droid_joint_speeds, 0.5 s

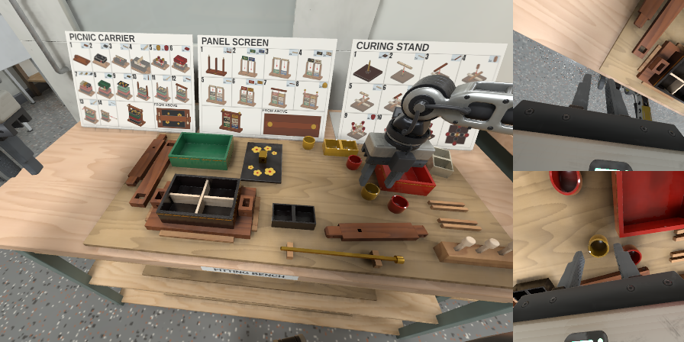R joints 96 73 -107 109 -92 78 -128, 399 -350 69, 1 0 -100, -27 -96 0, 49. L joints 103 64 -93 99 -82 98 -144, 439 330 194, -1 0 -100, 0 -100 0, 24. Torso joints 375. Base. Head -10 46. Camera 119 -14 449, 68 -12 -72, -17 -98 0

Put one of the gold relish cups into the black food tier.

[-0.08, -0.05, -0.12, -0.05, -0.07, -0.18, 0.01, 0.56, -0.01, 0.00, 0.00, 0.00, 0.00, -0.01, 0.00, 0.78, 0.003, 0.000, 0.000, 0.000, 0.00, 0.00]
